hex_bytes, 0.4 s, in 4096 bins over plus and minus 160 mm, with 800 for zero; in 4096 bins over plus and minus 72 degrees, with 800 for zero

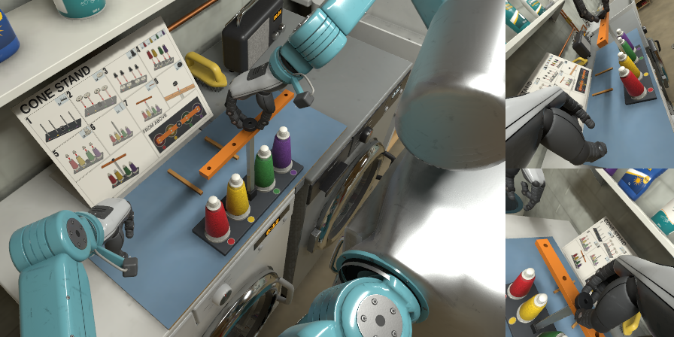R -6 582 558, 0 100 -1, -96 1 27, 21, tips 14 29 124, 22 66 125, 4 64 125. L -220 645 333, 0 100 -1, -6 -1 -100, 15, tips 15 -26 125, 15 -68 125, 6 -43 74. Base. Camera 859, 0 79 61, 100 0 0

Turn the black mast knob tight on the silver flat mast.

7F57FE7F7805804D30EF0800800800800800800800800800800800800800800800D73800800800800800800800800800800800800
